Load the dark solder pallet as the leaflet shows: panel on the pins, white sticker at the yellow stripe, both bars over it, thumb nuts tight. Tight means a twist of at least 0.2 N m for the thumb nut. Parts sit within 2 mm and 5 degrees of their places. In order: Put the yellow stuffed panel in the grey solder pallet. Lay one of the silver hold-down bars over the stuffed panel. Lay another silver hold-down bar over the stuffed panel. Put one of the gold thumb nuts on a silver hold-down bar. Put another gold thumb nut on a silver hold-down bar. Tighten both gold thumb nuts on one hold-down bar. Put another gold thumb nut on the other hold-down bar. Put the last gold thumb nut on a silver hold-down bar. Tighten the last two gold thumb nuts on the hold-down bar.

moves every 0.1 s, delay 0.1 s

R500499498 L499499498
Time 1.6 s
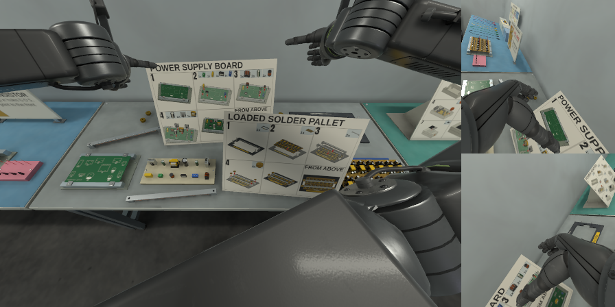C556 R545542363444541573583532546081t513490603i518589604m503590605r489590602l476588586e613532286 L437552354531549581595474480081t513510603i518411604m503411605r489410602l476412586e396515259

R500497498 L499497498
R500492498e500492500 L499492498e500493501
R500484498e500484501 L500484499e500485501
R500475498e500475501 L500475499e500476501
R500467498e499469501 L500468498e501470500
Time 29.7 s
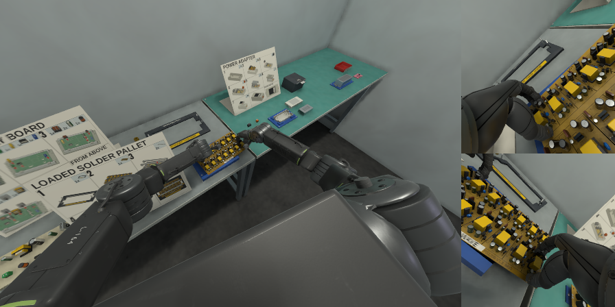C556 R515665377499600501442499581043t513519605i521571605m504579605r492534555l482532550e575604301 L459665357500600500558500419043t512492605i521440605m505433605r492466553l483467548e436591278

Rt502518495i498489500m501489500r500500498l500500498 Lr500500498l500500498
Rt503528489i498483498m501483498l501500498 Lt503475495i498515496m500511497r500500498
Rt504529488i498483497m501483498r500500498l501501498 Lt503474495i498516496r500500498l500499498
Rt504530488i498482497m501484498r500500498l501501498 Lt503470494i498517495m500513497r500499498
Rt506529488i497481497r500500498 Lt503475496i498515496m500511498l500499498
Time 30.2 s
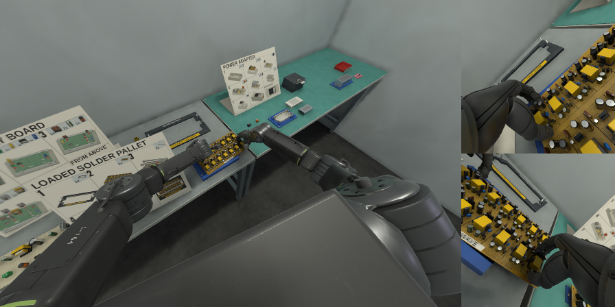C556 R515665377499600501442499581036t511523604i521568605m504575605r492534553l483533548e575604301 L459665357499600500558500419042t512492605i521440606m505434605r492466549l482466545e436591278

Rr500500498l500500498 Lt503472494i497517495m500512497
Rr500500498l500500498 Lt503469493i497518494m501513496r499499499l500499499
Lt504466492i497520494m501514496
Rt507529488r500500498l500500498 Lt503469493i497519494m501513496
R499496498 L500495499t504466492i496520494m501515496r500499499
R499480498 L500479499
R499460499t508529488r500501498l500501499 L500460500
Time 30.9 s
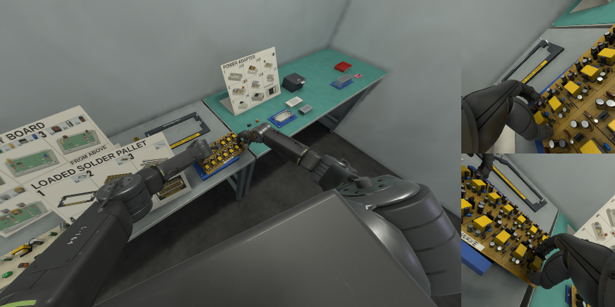C556 R516665377500600501442499581036t510523604i521568605m503575605r492534549l482533544e575604301 L459665357499600500558500419042t512492604i521440606m504435605r491464547l482465543e436591278

R498440501500501500500 L499441502
R496429502 L497430504500501499500e472470509
R494424504499502500500 L494424507500502499500e474463511
R493422506499502500500 L493422510500503499500e477452514
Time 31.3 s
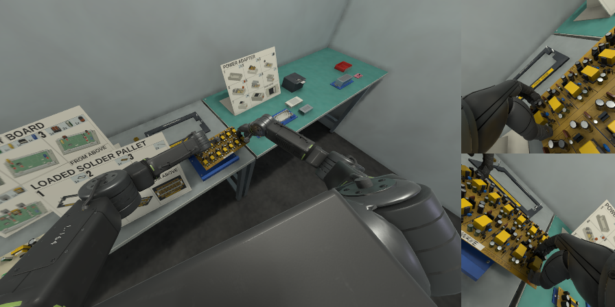C556 R515651377500600501442499582036t511522604i521568605m503574605r492535548l482534543e579600302 L458651358499600500558500419042t512491605i520440606m504434605r491464547l482465543e429586279

R492421508499502500500 L492421512e482443516
R492420508500502500500 L492421512500503500500e486434516
R492420508500502500500e496470527 L492421511e491428513
R491420507500503500500e498460529 L492421510499503500500e494425510
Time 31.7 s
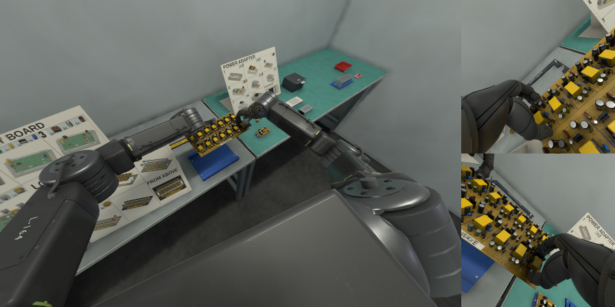C556 R513628379500600500444500583036t511522604i521568605m503574605r492535547l482534543e580593308 L456628362500600500557500418042t511491604i520440606m504434605r491464547l482465543e422570283

R490420504e499451531 L490420508e497425505
R488421501500503500500e499446529 L488420505499502499500e497428499
R484423493e498445526 L483422497500502499500e491435492
R480428485499502501500e497447522 L479428489500502499500e485440485
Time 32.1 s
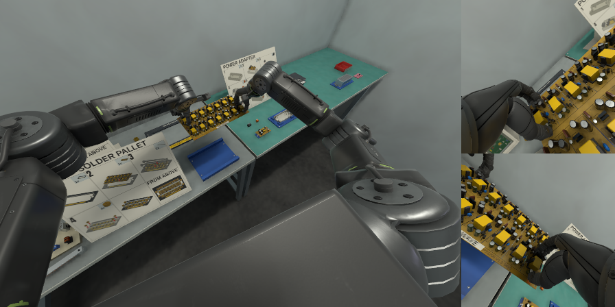C556 R511605381500600500446500584036t511522604i521568605m503574605r492535547l482534543e580580316 L453605365500600499555500416042t512491605i520440606m504434605r491464547l482465543e420547285

R476442474499502501500t509530488r500501499l500501500e497454517 L476443478500502500500e476452479
R476459468e497464512 L476459472500502500500e474461477
R482476474500502500500e498477507 L482476476e480475482
R489488483 L490488484
